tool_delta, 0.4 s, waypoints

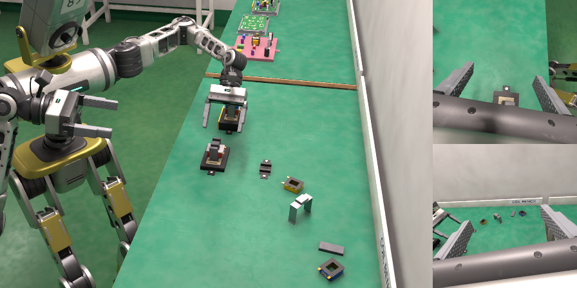R -228 545 855, 98 21 6, 7 -5 -100, 110. L 20 790 1196, -18 71 -68, -97 0 25, 97. Base. Camera 972, 0 58 81, 100 0 0

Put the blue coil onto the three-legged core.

R500501500500500500500 L500500500500500500500 B593494430
